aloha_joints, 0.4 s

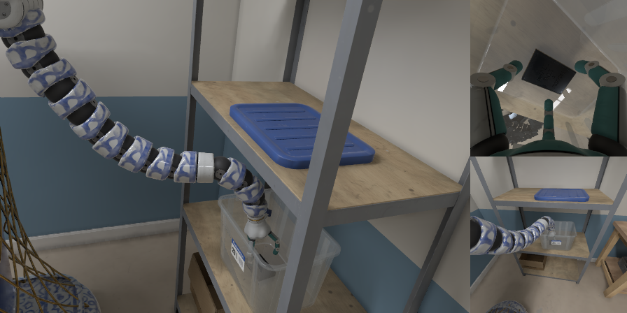R joints 16 13 1 13 1 -26 64, 818 -416 72, 21 -6 -98, 14 -99 9, 94, tips 0 -55 147, 47 27 147, -48 28 147. Torso joints 704. Camera 245 -1353 972, 37 82 -44, 92 -36 11
[0.287, 0.230, 0.014, 0.226, 0.026, -0.458, 1.112, 0.66, 0.000, -0.055, 0.147, 0.047, 0.027, 0.147, -0.048, 0.028, 0.147, 0.704]

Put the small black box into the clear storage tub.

[0.107, 0.148, 0.177, 0.358, 0.277, -0.478, 1.252, 0.66, 0.000, -0.056, 0.147, 0.048, 0.028, 0.147, -0.047, 0.028, 0.147, 0.704]
